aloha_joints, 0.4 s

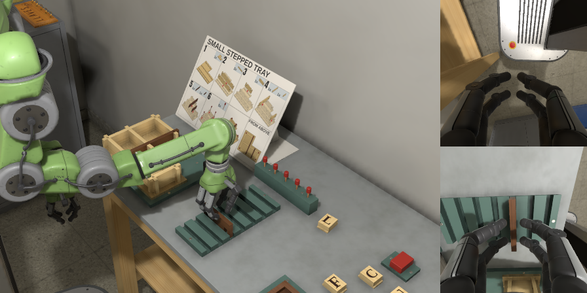R joints 2 -18 78 41 136 126 -62, 499 -214 872, 0 0 -100, -97 -26 0, 21, tips 19 -19 147, 18 19 146, -18 18 146, -18 -18 147. L joints -4 -41 -5 111 158 76 162, 134 194 631, 0 0 -100, -100 0 0, 9, tips 18 13 147, 18 -12 146, -18 -12 147, -18 13 146. Torso joints 727. Base. Camera 27 -1282 1980, 33 72 -61, 91 -41 0
[-0.062, -0.721, -0.082, 1.935, 2.766, 1.335, 2.831, 0.07, 0.018, 0.013, 0.147, 0.018, -0.012, 0.146, -0.018, -0.012, 0.147, -0.018, 0.013, 0.146, 0.041, -0.310, 1.358, 0.717, 2.367, 2.200, -1.079, 0.17, 0.019, -0.019, 0.147, 0.018, 0.019, 0.146, -0.018, 0.018, 0.146, -0.018, -0.018, 0.147, 0.727, 0.000, 0.000, 0.000]

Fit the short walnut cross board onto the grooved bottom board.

[-0.062, -0.721, -0.082, 1.935, 2.766, 1.335, 2.831, 0.08, 0.018, 0.013, 0.147, 0.018, -0.013, 0.146, -0.018, -0.013, 0.147, -0.018, 0.012, 0.147, 0.038, -0.304, 1.345, 0.717, 2.373, 2.190, -1.070, 0.17, 0.019, -0.018, 0.147, 0.018, 0.019, 0.146, -0.018, 0.019, 0.146, -0.018, -0.018, 0.147, 0.727, 0.000, 0.000, 0.000]
